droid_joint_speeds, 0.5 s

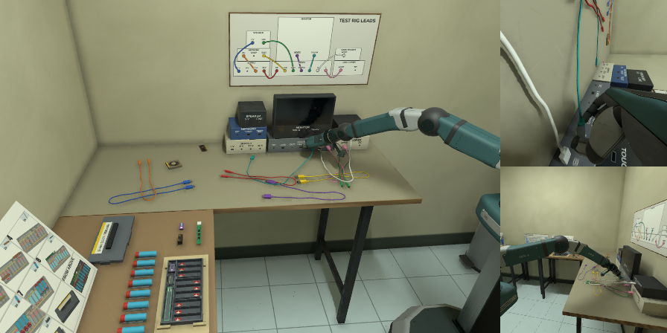R joints 54 71 51 2 -62, 531 -687 859, -13 -73 -67, 99 -16 -2, 5, tips 19 33 107, 18 59 108, 7 45 63. Torso joints 606. Base. Camera 1000 761 1633, -10 -85 -51, -99 11 2

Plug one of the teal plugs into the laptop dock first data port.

[0.00, 0.11, -0.15, 0.04, 0.01, 1.00, 0.000, 0.000, 0.000, 0.000, 0.000, 0.000, 0.000, 0.000, 0.000, 0.000, 0.000, 0.000, 0.000]
